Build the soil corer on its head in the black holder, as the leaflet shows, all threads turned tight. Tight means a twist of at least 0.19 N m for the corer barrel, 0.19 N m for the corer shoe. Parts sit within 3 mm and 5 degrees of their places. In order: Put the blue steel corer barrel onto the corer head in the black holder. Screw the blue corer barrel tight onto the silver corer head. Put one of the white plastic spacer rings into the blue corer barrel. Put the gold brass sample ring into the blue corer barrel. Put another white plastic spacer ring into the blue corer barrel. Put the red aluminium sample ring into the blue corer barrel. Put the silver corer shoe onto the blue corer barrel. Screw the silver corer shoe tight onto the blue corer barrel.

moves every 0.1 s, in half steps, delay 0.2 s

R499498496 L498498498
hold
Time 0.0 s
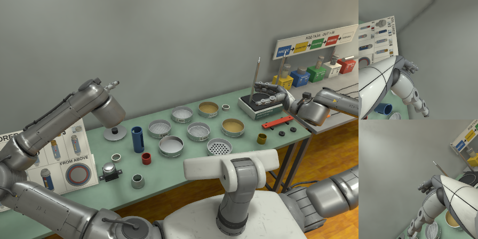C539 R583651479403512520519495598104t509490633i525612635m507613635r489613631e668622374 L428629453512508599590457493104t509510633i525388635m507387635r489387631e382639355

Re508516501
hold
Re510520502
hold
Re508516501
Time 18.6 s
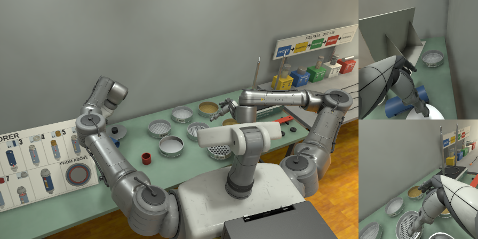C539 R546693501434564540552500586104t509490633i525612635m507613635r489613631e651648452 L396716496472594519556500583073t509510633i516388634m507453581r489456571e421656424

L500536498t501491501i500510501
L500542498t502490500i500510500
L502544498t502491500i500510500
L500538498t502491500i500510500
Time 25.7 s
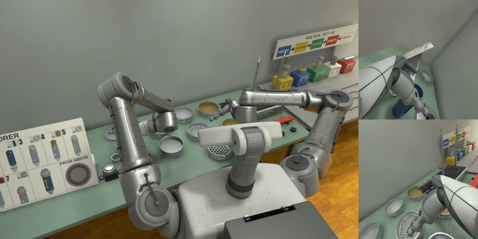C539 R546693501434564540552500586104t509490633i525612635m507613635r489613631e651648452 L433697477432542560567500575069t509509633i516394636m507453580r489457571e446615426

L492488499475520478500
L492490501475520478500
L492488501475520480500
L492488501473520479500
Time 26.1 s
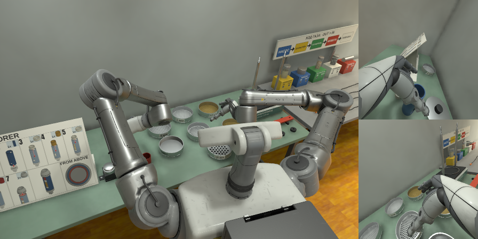C539 R547692501434564540552500586104t509490633i525612635m507613635r489613631e651648452 L433695477450563559577500564068t509508634i516394636m507453580r489457571e435610417

L492488501473520481500
L493490503473520481500
L493490503472520483500
L493490503472520485500
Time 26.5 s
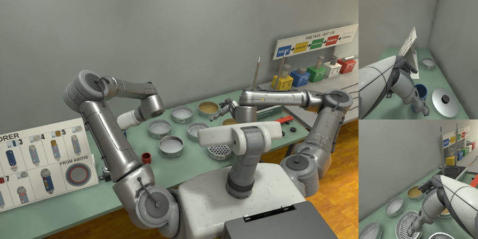C539 R546693501434564540552500586104t509490633i525612635m507613635r489613631e651648452 L432694478469580551585500552068t509508634i516394636m507453580r489457571e428607410

L493490503470520485500
L493490503470518485500
L493490503470520487500
L493492503469520489500
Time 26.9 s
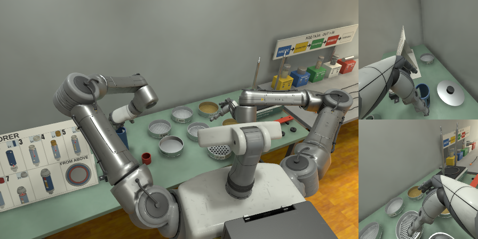C539 R546693501434564540552500586104t509490633i525612635m507613635r489613631e651648452 L431693478485592535592500539068t509508634i516394636m507453580r489457571e423608406

L495492505469520491500
L497494506469520491500
L497500504473518494500
L497508504477514494500
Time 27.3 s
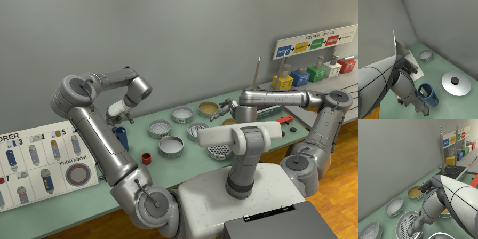C539 R546692501434564540552500586104t509490633i525612635m507613635r489613631e651648452 L431692479496599514597500526068t509508634i516394636m507453580r489457571e423609407

L498516500486508498500
L500522498
L500518498
hold
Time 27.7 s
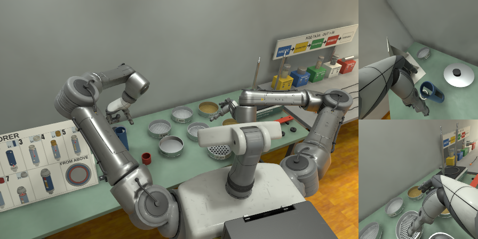C539 R546693501434564540552500586104t509490633i525612635m507613635r489613631e651648452 L431694479500600500599500517068t509508634i516394636m507453580r489457571e423612410

hold
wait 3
Li501495499m500500504
Lt500501500i504494499m499496522
Li507494499m498480543
